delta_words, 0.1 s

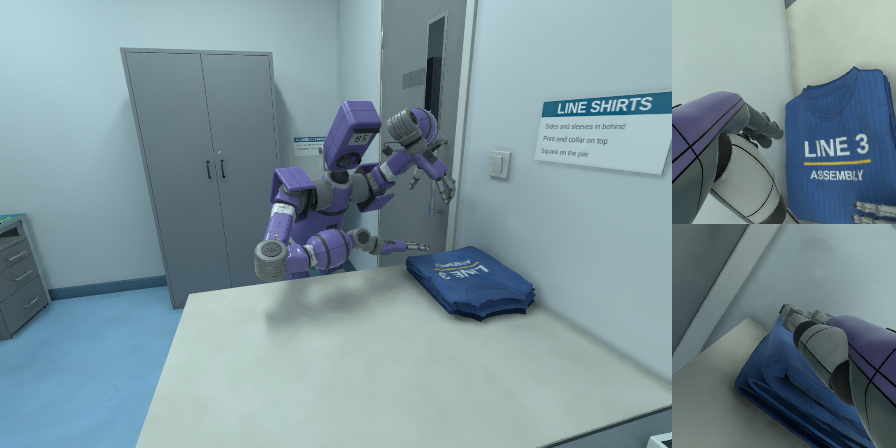R 229 489 1047, 42 90 13, 86 -44 27, 29, tips 55 104 74, 27 143 97, 4 153 102, -17 145 98. L 277 206 952, 12 86 49, -76 -24 60, 96, tips 15 12 123, 21 -106 124, 4 -106 126, -12 -107 121. Base. Camera 1334, -1 30 95, 100 2 0

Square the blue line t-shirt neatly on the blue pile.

R right 31 away 10 tipleft 1 close 1t501500500i500499500m500500500r500500500 L right 1t500500500i500501500m500500500r500500501 B500500500
